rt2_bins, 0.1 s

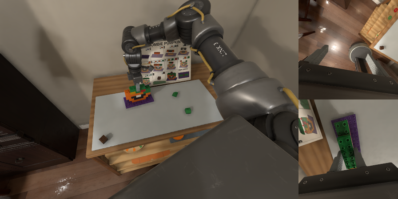R 591 -229 127, 1 -1 -100, -98 20 -1, 31. L 495 405 376, 0 0 -100, 0 -100 0, 110. Base. Head -30 50. Camera 117 -38 615, 56 -32 -77, -50 -87 0

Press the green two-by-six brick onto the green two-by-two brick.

0 128 128 128 128 128 128 149 128 128 128 128 128 128 0 128 128 128 128 128
